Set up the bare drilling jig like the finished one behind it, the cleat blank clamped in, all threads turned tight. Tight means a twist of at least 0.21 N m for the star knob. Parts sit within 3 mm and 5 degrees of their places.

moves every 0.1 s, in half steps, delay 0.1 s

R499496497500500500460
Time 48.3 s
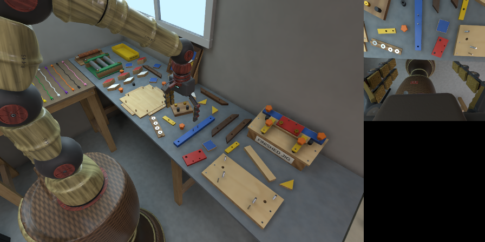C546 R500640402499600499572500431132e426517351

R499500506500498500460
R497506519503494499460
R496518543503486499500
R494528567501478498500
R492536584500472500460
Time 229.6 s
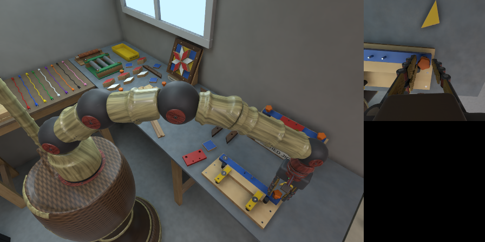C546 R592684330500600500581500442039e495576345

R497496501498392499500
R497496501498392499500
R497496501498392499500
R496496500500392500500
R496496500500392500500
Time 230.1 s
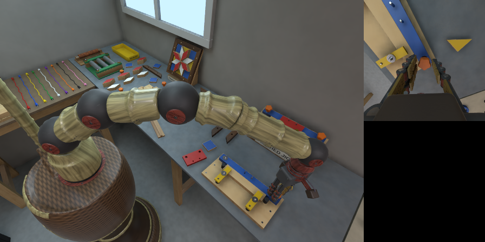C546 R592684330500600500593500537039e495576345

R496496500500398500480
R497496501501430498500
R497494501501466498500
R496494498498488499500
hold
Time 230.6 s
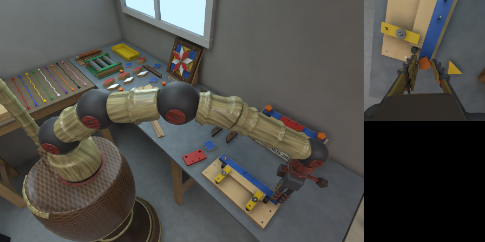C546 R592684331500600501545499589033e495576345

R496496500500500500500
hold
hold
hold
R496496498500546500500
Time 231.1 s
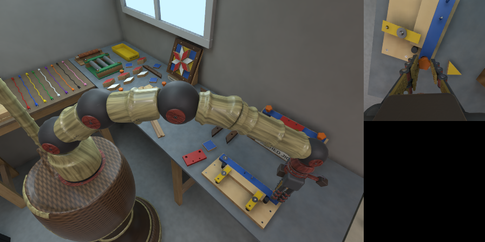C546 R592684331500600500544500590029e495576345

R496496498500590500500
R496496498502608501500
R496496498502610501500
R496496498500610500500
R496496500500610500500
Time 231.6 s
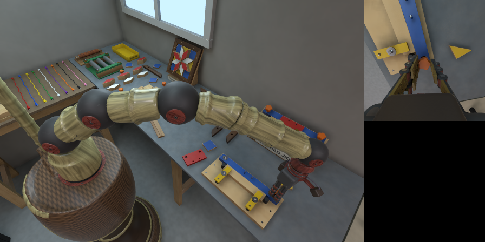C546 R592684331500600500588500548029e495577345

R496496498501610498500
R496496498503610499500
R496496498503610499500
R496496498500610500500
R496496498502610501500
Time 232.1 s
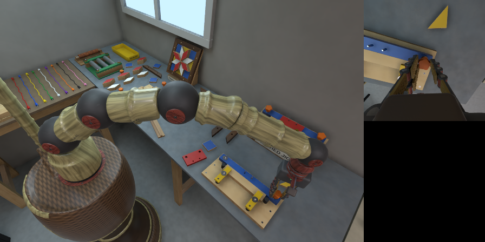C546 R592684331500600500582500443029e495576345

R496496498502610501500
R496496498502610501500
R496496498502610501500
R496496498503610499500
R496496498503610499500
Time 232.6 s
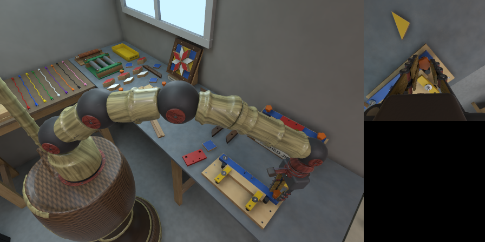C546 R592684331500600500495500400029e495576345

R496496498503610499500
R496496498503610499500
R496496498503610499500
R496496498503610499500
R496496498501610498500
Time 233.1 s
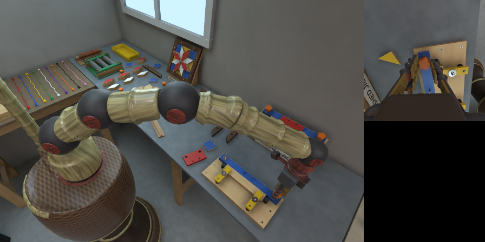C546 R592684331499600500413499451029e495577345

R496496498501610498500
R496496498501610498500
R496496498500610500500
R496496498500610500500
R496496498501610498500
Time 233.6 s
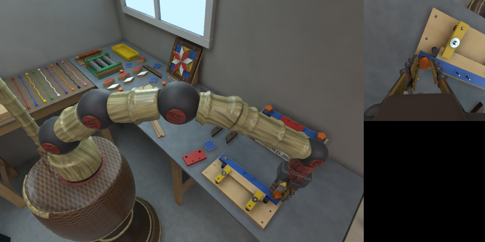C546 R592684331500600500412500548029e495577345

R496496498500610500500
R496496498500602500510
R496496498500564500500
R496496498500524500500
hold
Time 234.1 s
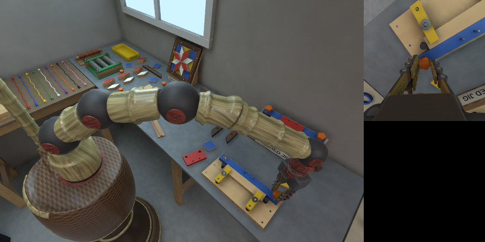C546 R592684331500600500478500598029e495577345

hold
hold
R496496503501492498500
R496496503501456498500
R496496500500416500500
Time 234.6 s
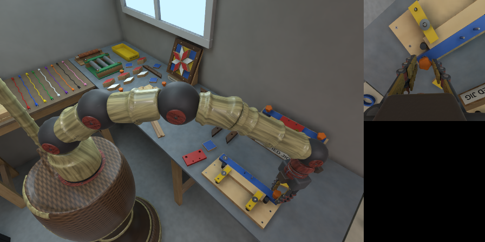C546 R592685330500600500481500598039e495576345

R496496498498396499500
R496496500498392499500
R497494501500390500500
R497494501500390500500
R496496500498392499500
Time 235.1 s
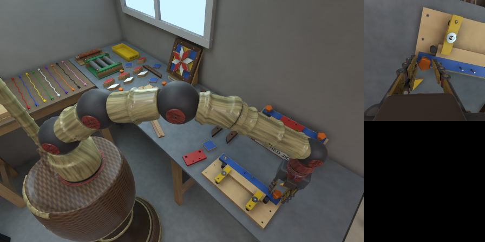C546 R592684330500600500411500547039e495576345

R496496500498392499500
R497496501500392500500
R498496499500392500500
R496496498498390499500
R496496500498390499500
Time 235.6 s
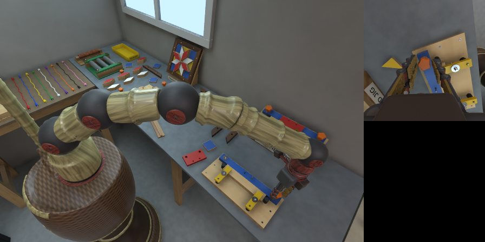C546 R592684330500600500413500451039e495577345

R495496502498392499500
R496496500500392500500
R498494499500392500500
R498496499498392499500
R496496500498392499500
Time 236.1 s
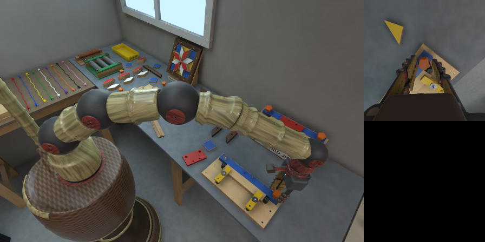C546 R592684330500600500495500400039e495577344

R495496502498390499500
R497496501500390500500
R497496501500392500500
R498496499498392499500
R496496500498392499500
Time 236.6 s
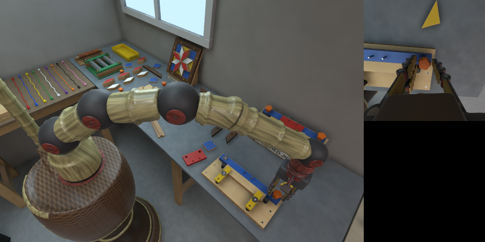C546 R592684330500600500581501442039e495577345

R496496500498392499500
R496496500500392500500
R497496501500392500500
R497496501500392500500
R497494501499390497500
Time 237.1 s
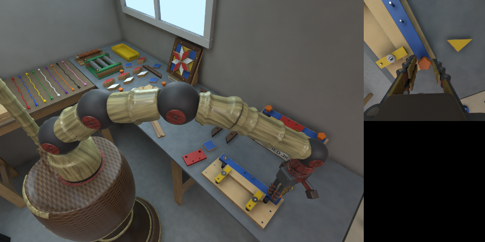C546 R592685330500600500593500537039e495577345

R496494500499396497480
R496494500500430500500
R496496500500468500500
R498496499500490500500
hold
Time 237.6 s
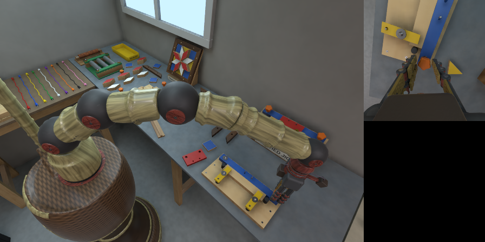C546 R592684330500600500545500589039e495576345

hold
R496496500
hold
hold
R496496500500544500500
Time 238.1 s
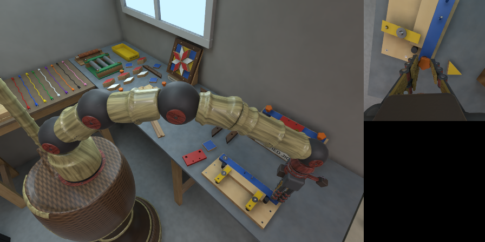C546 R592684331500600500544500590029e495576345

R496496500500590500500
R496496500500608500500
R496496500500610500500
R496496500502610501500
R496496500502610501500
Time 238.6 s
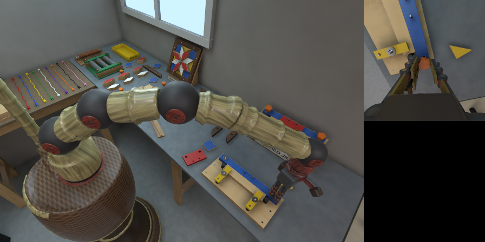C546 R592684330500600500592500538029e495576345

R496496500502610501500
R496496500502610501500
R496496500502610501500
R496496498503610499500
R496496498503610499500
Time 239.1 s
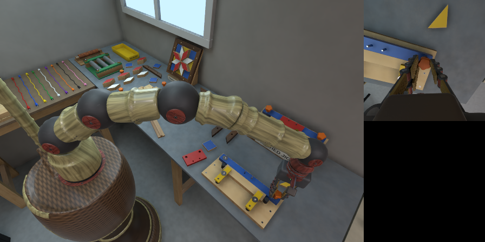C546 R592684331500600500582500442029e495576345

R498496499503610499500
R498496499502610501500
R498496499502610501500
R496496498503610499500
R496496498503610499500
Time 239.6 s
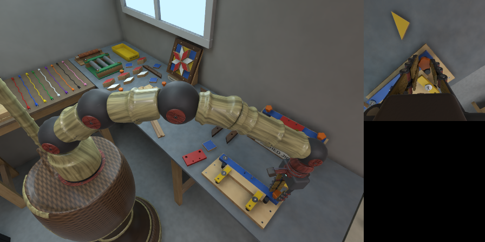C546 R592684331500600499494499400029e495577345

R496496498503610499500
R496496498503610499500
R496496498503610499500
R496496498501610498500
R496496498501610498500
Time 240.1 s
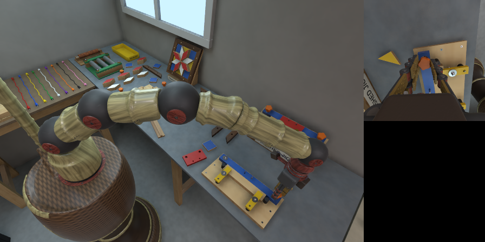C546 R592685331499600500418499443029e495577345

R496496498501608498500
R496496498501610498500
R496496498501610498500
R495496497501610498500
R495496497501610498500
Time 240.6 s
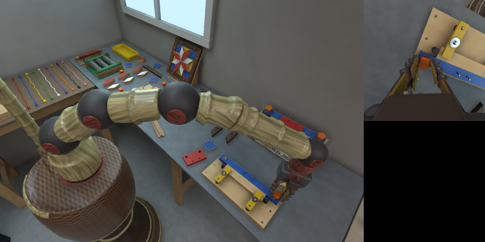C546 R592685331500600500412500548029e495577345

R495496497500610500500
R495496497500602500510
R495496497500564500500
R496496498500524500500
hold
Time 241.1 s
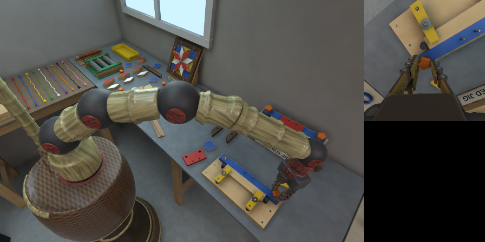C546 R592685331500600500481500598029e495576345

hold
R496496500
R496496503500492500500
R496496503500456500500
R497496501500416500500
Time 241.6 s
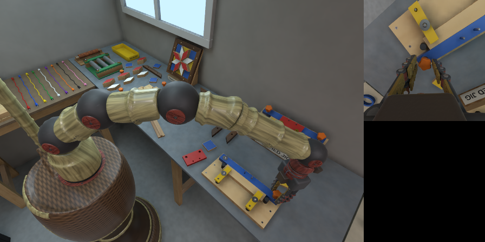C546 R592685330500600500481500598039e495576345

R496496498500396500500
R496496498500392500500
R496496500498390499500
R497496501498390499500
R497494501500392500500
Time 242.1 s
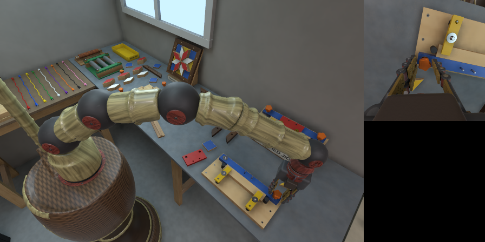C546 R592685330500600500411500546039e495577345

R497496501500392500500
R496496500500392500500
R496496500498392499500
R496494500498392499500
R496494500500390500500
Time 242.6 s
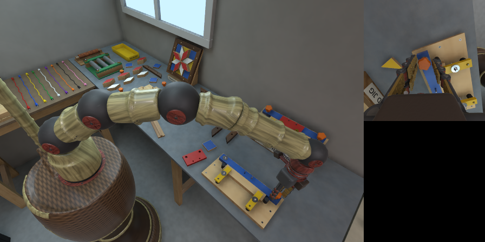C546 R592685330500600500408500460039e495577345

R497496501500390500500
R498498499500392500500
R497496501498392499500
R496494500498392499500
R496494500498392499500
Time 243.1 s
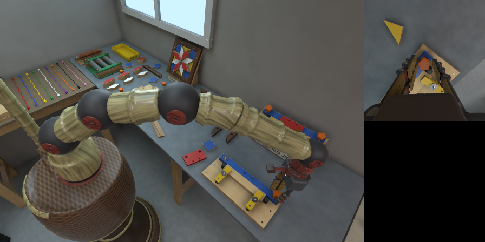C546 R592685330500600500495500400039e495577345

R496496500500392500500
R498498499500392500500
R498496499500392500500
R496496500498390499500
R496494500499390497500
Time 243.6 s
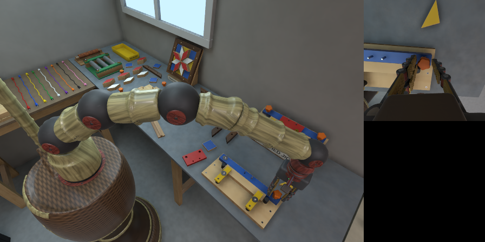C546 R592685330499600500581501441039e495577345

R496494500498392499500
R497496501500392500500
R497498501500392500500
R497498501500392500500
R496494500498392499500
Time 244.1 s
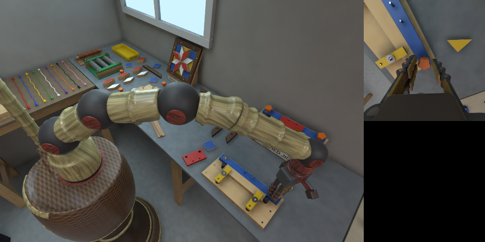C546 R592685330500600500593500537039e495577345

R496494500499398497480
R496494500501430498500
R496496500500466500500
R498496499500488500500
hold
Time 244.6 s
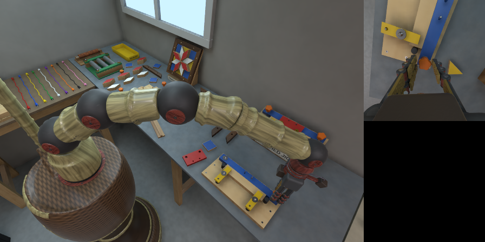C546 R592685330500600500545500589037e495576345

hold
hold
hold
hold
R496496500500546500500
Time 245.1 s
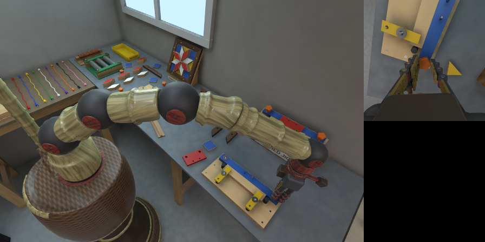C546 R592685331500600501544500590029e495577344

R496496500500590500500
R496496500500608500500
R496496498500610500500
R496496498502610501500
R496496498502610501500
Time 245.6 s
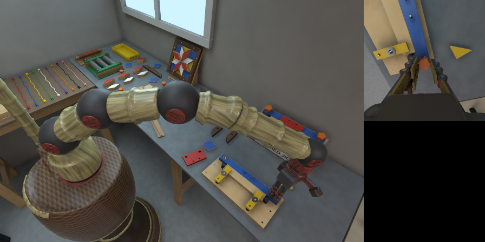C546 R592685331500600500592500538029e495576345

R496496498502610501500
R496496498502610501500
R496496498502610501500
R496496498502610501500
R496496498502610501500
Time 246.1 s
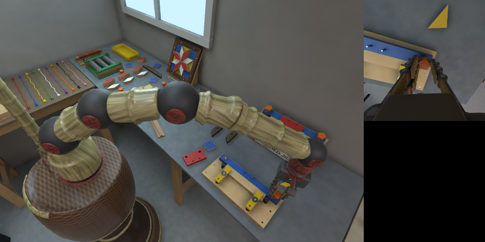C546 R592685331500600500587500451029e495576345

R496496498503610499500
R496496498503610499500
R496496498503610499500
R496496498502610501500
R496496498503610499500
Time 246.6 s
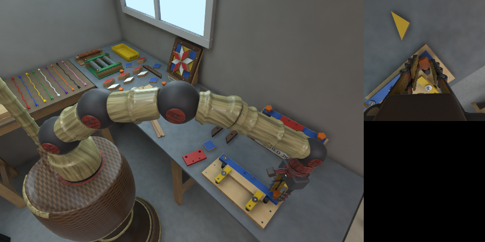C546 R592685331500600499495499400029e495576345

R496496498503610499500
R496496498503610499500
R496496498503610499500
R496496498503610499500
R496496498501610498500
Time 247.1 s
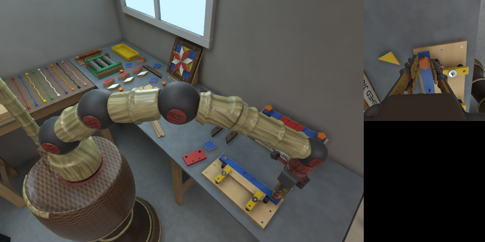C546 R592685331499600500413499451029e495577345

R496496498501610498500
R496496498501610498500
R496496498501610498500
R496496498501610498500
R496496498501610498500
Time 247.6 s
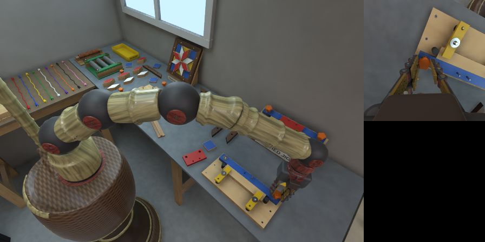C546 R592685331499600500412499548029e495577345

R496496498500610500500
R496496498500602500510
R496496498500564500500
R496496498500524500500
hold
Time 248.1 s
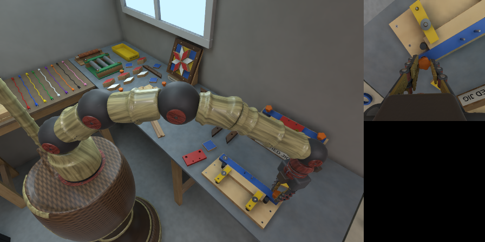C546 R592685331500600500478500598029e495577345

hold
hold
R496496503501492498500
R496496503501454498500
R496496500500412500500
